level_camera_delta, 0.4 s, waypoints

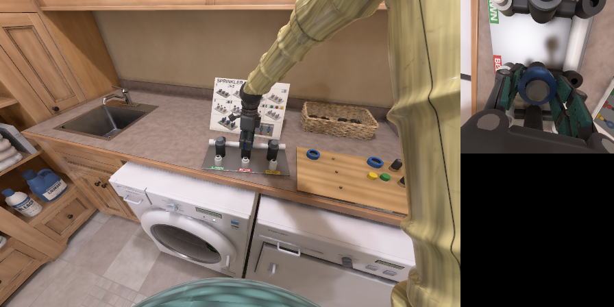R 76 461 627, -1 100 0, 32 0 95, 55. Base. Camera 558, 0 65 76, 100 0 0

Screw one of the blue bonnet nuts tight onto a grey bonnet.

R499504500498596500490 B500500500
